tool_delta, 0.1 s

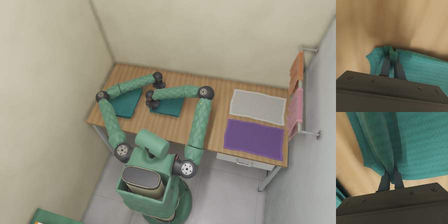R -305 1854 1222, 0 100 0, 96 0 -29, 12. L -249 1854 1415, 0 100 0, 96 0 -28, 12. Base. Camera 2698, -8 84 54, 100 10 0

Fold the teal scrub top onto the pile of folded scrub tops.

R500505485500500500494 L501505486500500500495 B500500500
